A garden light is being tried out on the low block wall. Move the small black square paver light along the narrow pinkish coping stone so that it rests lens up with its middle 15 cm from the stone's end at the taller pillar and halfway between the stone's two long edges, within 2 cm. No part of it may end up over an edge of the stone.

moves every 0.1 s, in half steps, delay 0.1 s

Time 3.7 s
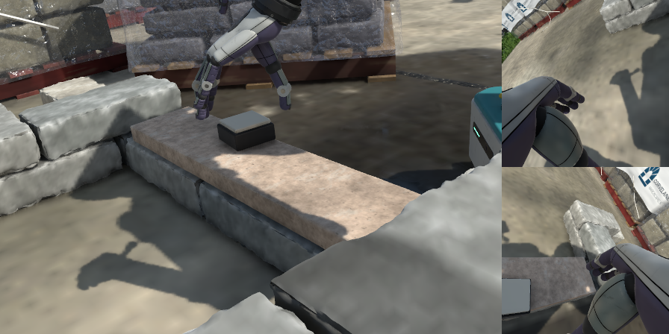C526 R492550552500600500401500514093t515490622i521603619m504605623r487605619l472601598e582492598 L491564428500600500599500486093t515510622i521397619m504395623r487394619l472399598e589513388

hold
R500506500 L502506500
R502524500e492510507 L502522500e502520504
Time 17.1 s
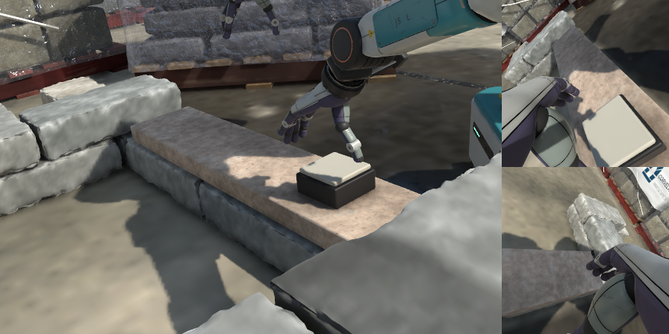C526 R492564552500600500401500514093t515490622i521603619m504605623r487605619l472601598e578503602 L521598457500600500561500421093t515523616i521383611m504382615r487381612l472387589e574514374

L519538515
L519550513
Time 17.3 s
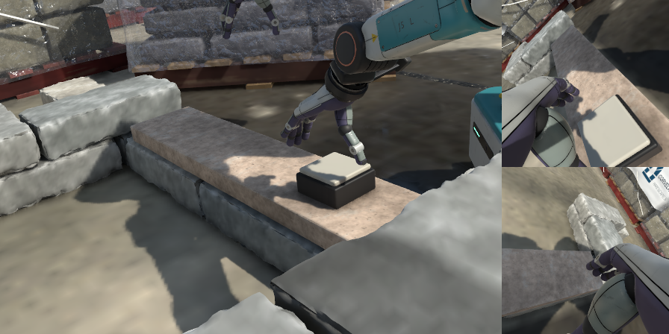C526 R492564552500600500401500514093t515490622i521603619m504605623r487605619l472601598e578503602 L523600458500600500561500421093t515523616i521383611m504382615r487381612l472387589e575516376

L513548511502500498500
L506540506
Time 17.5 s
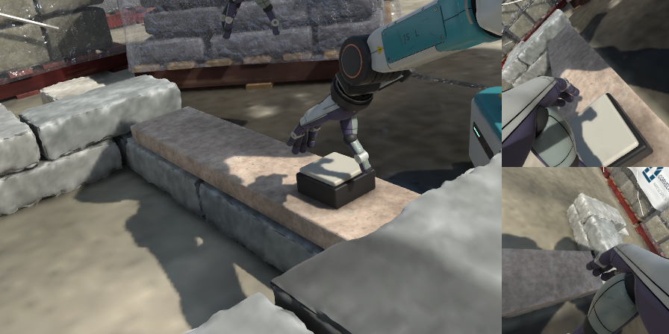C526 R492564552500600500401500514093t515490622i521603619m504605623r487605619l472601598e578503602 L525606460500600500561500421093t515523616i521383611m504382615r487381612l472387589e577519379

L500528500
L500516500
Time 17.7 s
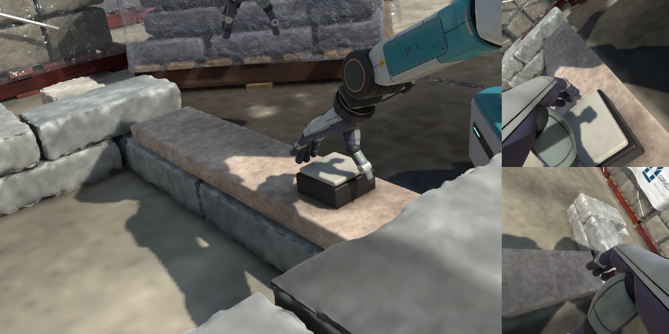C526 R492564552500600500401500514093t515490622i521603619m504605623r487605619l472601598e578503602 L526611460501600500561500421093t515523616i521383611m504382615r487381612l472387589e577520381

L500506500
hold
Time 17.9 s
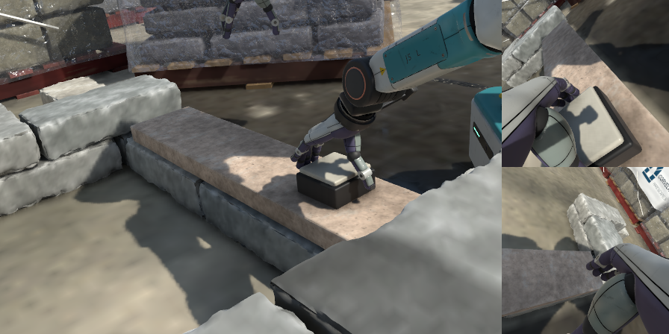C526 R492564552500600500401500514093t515490622i521603619m504605623r487605619l472601598e578503602 L526613460501600500561500421093t515523616i521383611m504382615r487381612l472387589e577521382

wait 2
Lt500496501i500503502m500503502r500505503l500504503
Lt500493503i500506504m500506504r500509505l500507506
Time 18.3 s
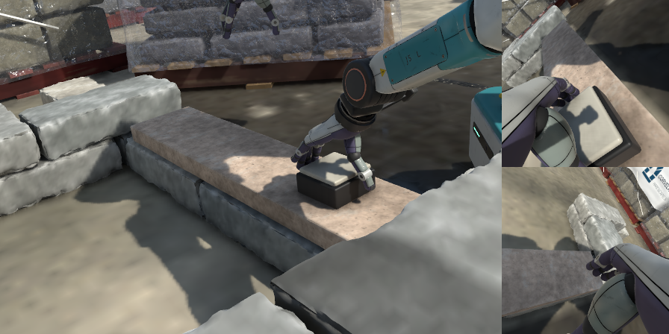C526 R492564552500600500401500514093t515490622i521603619m504605623r487605619l472601598e578503602 L526613460501600500561500421093t515523616i521383611m504382615r487381612l472387589e577521382

Lt500490505i500510506m500509506r500512507l500510507
Lt500490506i500511507m500511507r500512505l500510507
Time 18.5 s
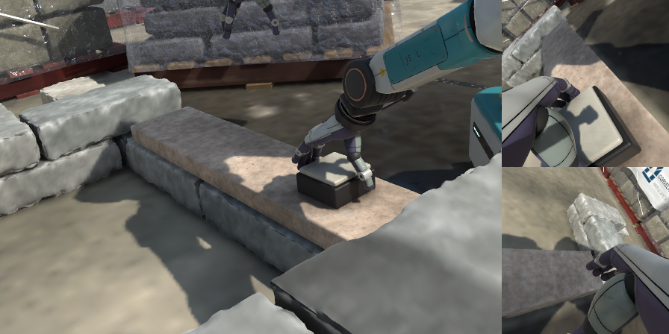C526 R492564552500600500401500514093t515490622i521603619m504605623r487605619l472601598e578503602 L526613460501600500561500421093t515520616i521386612m504385616r487385614l472390592e577521382

Lt500493504i500510506m500511505r500511503l500509506
Li500503501m500511502r500498499l500508505
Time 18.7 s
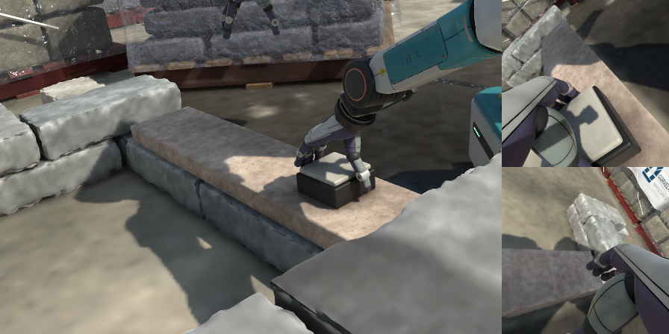C526 R492564552500600500401500514093t515490622i521603619m504605623r487605619l472601598e578503602 L526613461501600501561500421093t515514620i521392616m504391620r487392618l472396597e577521382

L502502498t500499500i500497497m500511500l500506503
Lt500494499i500507502m500501500r501504501l500501500
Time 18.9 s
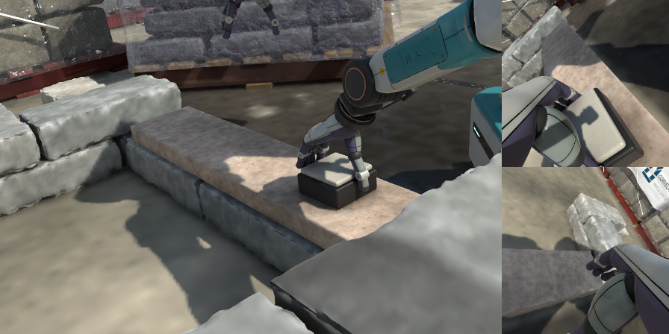C526 R492564552500600500401500514093t515490622i521603619m504605623r487605619l472601598e578503602 L526613461501600501561500421093t515512622i521395618m504398623r487397619l472401600e577521382

Lt501479501i500516504m500503501r501500500l500499500
Lt502465502i500522506m500506502r501502501l500494497
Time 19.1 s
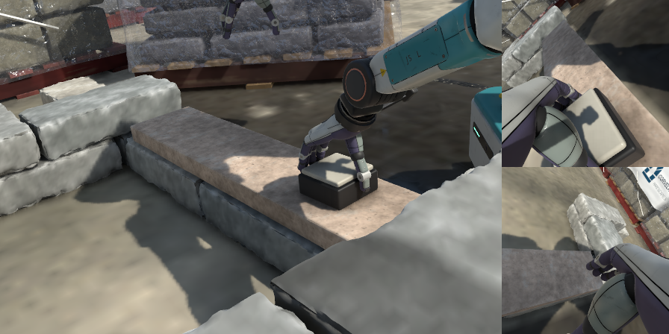C526 R492564552500600500401500514093t515490622i521603619m504605623r487605619l472601598e578503602 L526613460501600501561500421093t515512621i521394617m504400622r487392618l472404601e577521382

Lt501468502m500509501r500507502
Lt501466501i499524505m501514501l500498499
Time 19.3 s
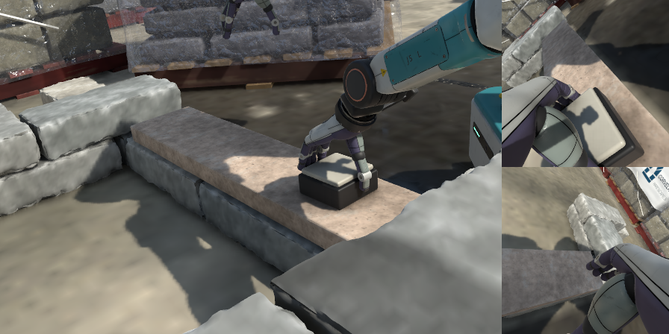C526 R492564552500600500401500514093t515490622i521603619m504605623r487605619l472601598e578503602 L526613460501600501561500421093t515509621i521396619m504399623r488394618l471401600e577521382

Lt501460500i499527505m501516500r500507502
Lr500503501
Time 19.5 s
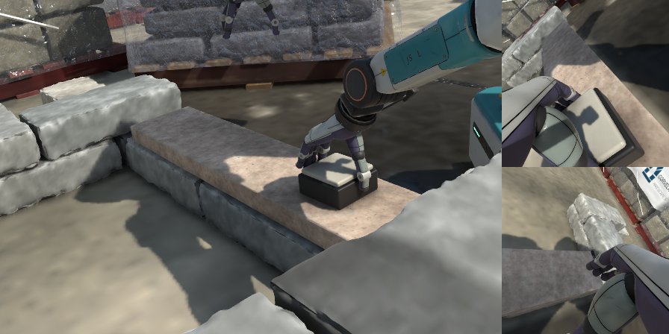C526 R492564552500600500401500514093t515490622i521603619m504605623r487605619l472601598e578503602 L526613460501600501561500421093t515509622i521396619m504400623r488398620l472398598e577521382

Lt500459500l500502501
L500498498
L500490498
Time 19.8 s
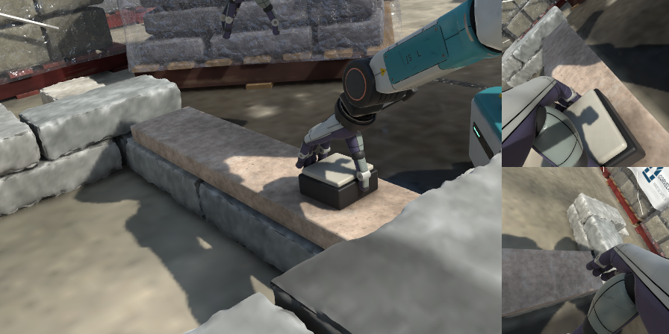C526 R492564552500600500401500514093t515490622i521603619m504605623r487605619l472601598e578503602 L526613460501600501561500421093t515510622i521398620m504401623r488399620l472400599e577521382

L502476498i499524504m500513500l500498499
L502458498
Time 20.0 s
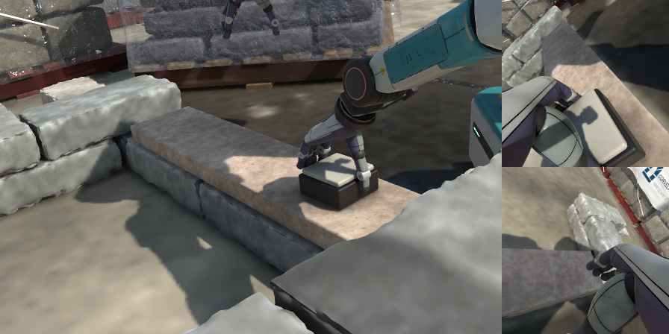C526 R492564552500600500401500514093t515490622i521603619m504605623r487605619l472601598e578503602 L526612460501600501561500421093t515511622i521398620m504401623r488399620l472401600e577521381

L504454496
L506464494
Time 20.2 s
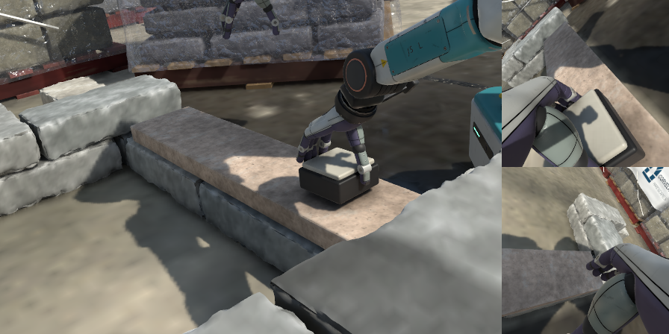C526 R492564552500600500401500514093t515490622i521603619m504605623r487605619l472601598e578503602 L526608460501600501561500421093t515510622i521398620m504401623r488399620l472399599e577519379

L506478494r500501500l500501501
hold
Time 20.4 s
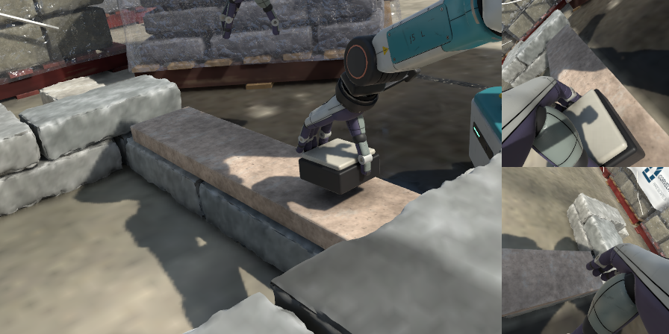C526 R492564552500600500401500514093t515490622i521603619m504605623r487605619l472601598e578503602 L527604459501600501561500421093t515510622i521398620m504401623r488399620l472399598e578517377

hold
Li500523504r500502501l500502501
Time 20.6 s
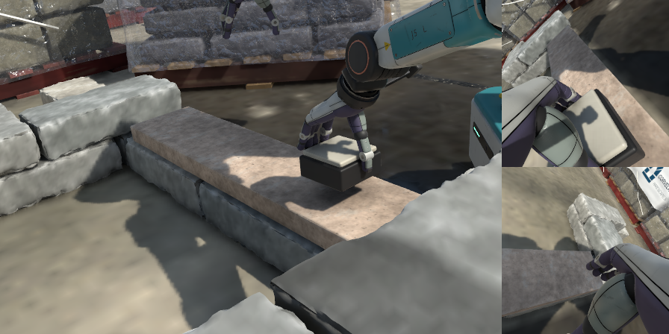C526 R492564552500600500401500514093t515490622i521603619m504605623r487605619l472601598e578503602 L527603459501600500561500421093t515510622i521398620m504401623r488399620l472400599e578517377

hold
L504496496
L511496485i499523504l500498499
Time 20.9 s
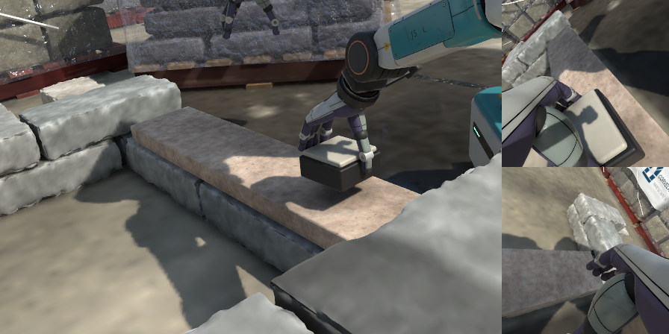C526 R492564552500600500401500514093t515490622i521603619m504605623r487605619l472601598e578503602 L527603459501600501561500421093t515510622i521398620m504401623r488399620l472401600e578517377

L521496466
L534494447500502502500
